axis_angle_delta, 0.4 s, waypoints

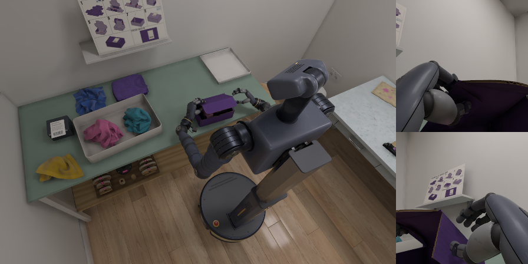R 493 -137 938, 31 93 -21, 60 -2 80, 33, tips 15 25 124, 22 73 126, 4 74 126, -13 71 122, -27 68 109. L 513 78 952, 24 -95 -18, -59 0 -81, 2, tips 15 -40 123, 20 -57 125, 5 -57 124, -12 -57 120, -27 -56 109. Base. Camera -228 527 2001, 46 -27 -85, -41 -91 6

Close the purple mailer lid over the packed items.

right position: 0.0 -3.8 1.4; rotation: -0.34 0.94 -0.09 5.1; gripper: 4.9; thumb: 0.0 -1.1 0.1; index: -0.1 0.7 -0.1; middle: 0.0 0.6 0.0; ring: 0.0 0.9 0.0; little: 0.0 1.3 0.0
left position: 0.1 -0.1 -0.3; rotation: 0.35 0.81 0.46 0.9; gripper: 0.1; thumb: 0.3 -2.5 -1.1; index: 0.0 1.5 -0.6; middle: 0.0 0.9 -0.5; ring: 0.0 0.2 -0.1; little: 0.0 0.1 -0.1
base: 0.0 0.0 0.0
